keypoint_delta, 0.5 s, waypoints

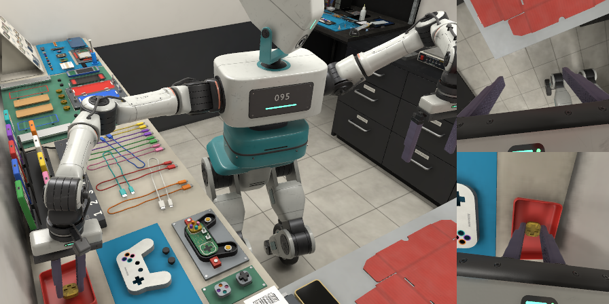R -350 732 520, -16 98 -9, -85 -19 -48, 31. L 540 591 842, 0 100 0, -96 0 -29, 128. Base. Camera 766, 0 57 82, 100 0 0

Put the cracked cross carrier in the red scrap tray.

R499511499511502507485496493 L500500500 B500500500
